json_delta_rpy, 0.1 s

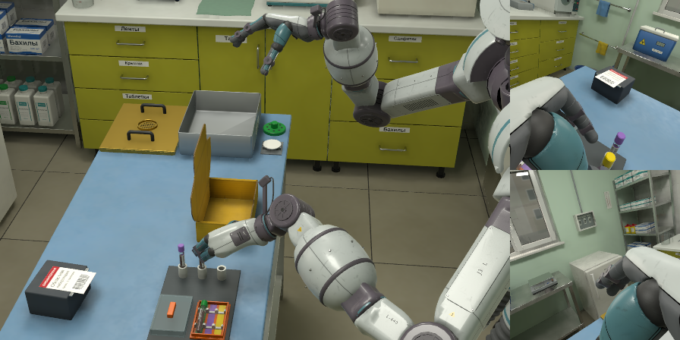R 691 -232 470, 69 36 -63, 61 -76 23, 119, tips 21 -14 152, 30 130 154, 6 130 155. L 759 149 128, 49 -51 -70, -71 -70 1, 21, tips 21 -29 153, 22 -86 155, 9 -55 93. Base. Camera 511 1496 1247, 8 -83 -55, -100 -10 0

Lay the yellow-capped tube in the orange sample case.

{"left": {"position": {"x": 4.9, "y": -4.6, "z": -6.6}, "grip": 0.12, "thumb": {"thumb_x": 0.1, "thumb_y": -1.4, "thumb_z": 0.0}, "index": {"index_x": 0.7, "index_y": 2.4, "index_z": 0.0}}}
